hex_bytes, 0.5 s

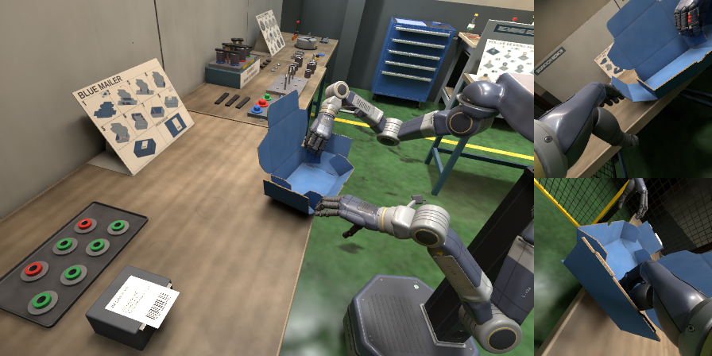R 226 571 924, -23 97 -8, -24 -14 -96, 0, tips 17 41 123, 24 54 126, 5 53 124, -12 52 122, -28 51 109. L 222 551 553, -38 88 28, 71 47 -52, 80, tips 15 1 124, 21 -94 125, 4 -94 125, -13 -95 121, -28 -96 107. Base. Camera 1481, 5 61 79, 100 -8 0

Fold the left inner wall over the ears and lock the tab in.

854808844800794805FFB8008008008008008008008008008008008008008008008008008008008008002AB800800800800800800800800800800800800800800800800800800
